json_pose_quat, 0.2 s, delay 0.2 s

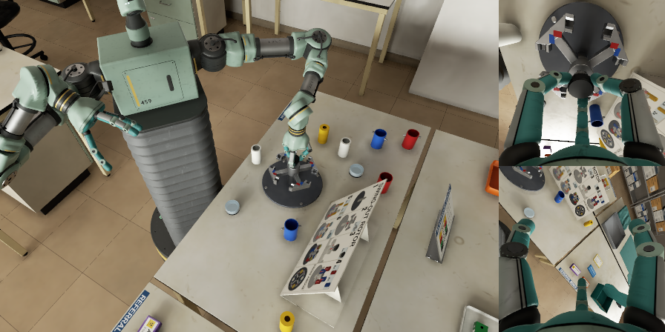R 385 -102 522, 48 61 -63, 87 -39 29, 142, tips 0 -82 147, 71 41 147, -71 41 147. L 316 425 156, 0 1 -100, 16 99 1, 34, tips 0 23 146, 22 -13 146, -23 -12 146. Base. Camera 1075 33 1159, -61 17 -78, 32 95 -4
{"right": {"position": [0.385, -0.102, 0.522], "rotation": [0.112, -0.723, -0.541, -0.415], "gripper": 0.142, "thumb": [0.000, -0.082, 0.147], "index": [0.071, 0.041, 0.147], "middle": [-0.071, 0.041, 0.147]}, "left": {"position": [0.316, 0.425, 0.156], "rotation": [0.001, -0.081, -0.997, -0.003], "gripper": 0.034, "thumb": [0.000, 0.023, 0.146], "index": [0.022, -0.013, 0.146], "middle": [-0.023, -0.012, 0.146]}, "base": [0.000, 0.000, 0.000]}

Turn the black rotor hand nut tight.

{"right": {"position": [0.384, -0.102, 0.523]}, "left": {"position": [0.315, 0.423, 0.156], "rotation": [-0.001, -0.587, -0.809, -0.002], "gripper": 0.019, "thumb": [0.000, 0.006, 0.138], "index": [-0.001, 0.001, 0.134], "middle": [0.002, -0.002, 0.134]}}
